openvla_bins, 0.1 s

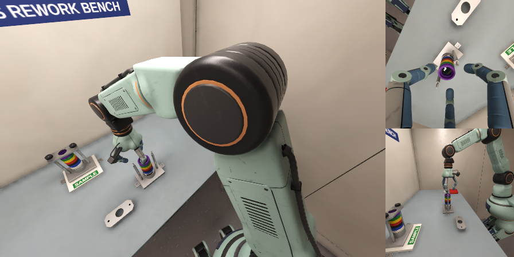R -228 113 553, -1 71 70, -80 -43 42, 64, tips 0 -40 147, 35 20 146, -34 20 146. Base. Camera 1515, 0 -71 -70

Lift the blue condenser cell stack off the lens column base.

131 132 139 128 134 134 116 128 128 128 128 128 128 128 128 128 128 128 128
